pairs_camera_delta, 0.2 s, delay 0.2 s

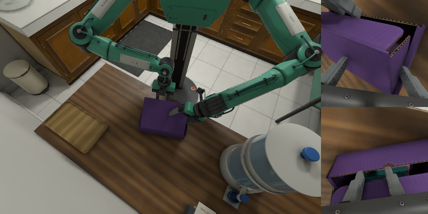R 9 -31 815, -7 70 71, 98 17 -7, 40. L 98 52 748, -55 29 78, 81 39 43, 99. Base. Camera 806, 3 -46 -89

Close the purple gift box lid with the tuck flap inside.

R: position x=-1 y=+4 z=+1 rotation rx=-0.1 ry=+0.0 rz=+0.1 | L: position x=-6 y=+5 z=+13 rotation rx=-1.5 ry=+6.8 rz=-3.0 grip=+1 | base forward=+0 left=+0 turn_left=+0.0
